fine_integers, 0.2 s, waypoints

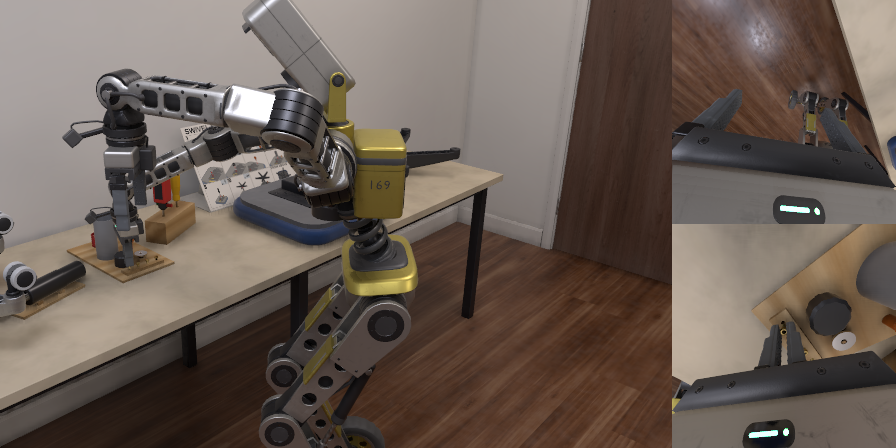R 578 -222 704, 0 0 -100, 42 -91 0, 9. L 389 381 1087, 0 0 -100, 0 -100 0, 110. Base. Camera 75 1511 1528, -3 -93 -38, -100 2 2
57825,-22247,70428,-30658,-6836,76,912,38869,38128,108711,-31416,-26,-13,11000,0,0,0

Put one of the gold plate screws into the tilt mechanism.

55620,-23819,72328,-30671,-6828,14,48,38895,38121,108644,-31414,-26,-16,11000,-5,-22,-8
